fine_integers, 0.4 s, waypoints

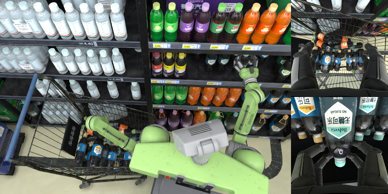R 704 -154 1266, 96 28 0, -28 96 0, 54, tips 18 -34 146, 18 36 146, -18 21 146, -18 -20 146. L 252 577 952, 43 9 -90, 20 -98 -1, 126, tips 18 73 147, 18 -73 147, -18 -73 147, -18 73 147. Base. Camera -251 86 2432, 43 17 -88, 27 -96 -5
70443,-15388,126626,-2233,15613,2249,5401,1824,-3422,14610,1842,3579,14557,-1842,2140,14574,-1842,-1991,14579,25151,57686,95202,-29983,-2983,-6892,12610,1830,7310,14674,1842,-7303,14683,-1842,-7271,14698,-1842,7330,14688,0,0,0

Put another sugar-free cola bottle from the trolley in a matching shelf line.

75607,-14200,123376,-2225,15598,2227,3915,1846,355,13158,1942,-1406,12172,-1742,-2369,11874,-1842,2214,12179,25028,57709,95228,-29981,-2978,-6919,12610,1833,7359,14657,1842,-7262,14702,-1842,-7316,14702,-1842,7336,14692,0,2,-3
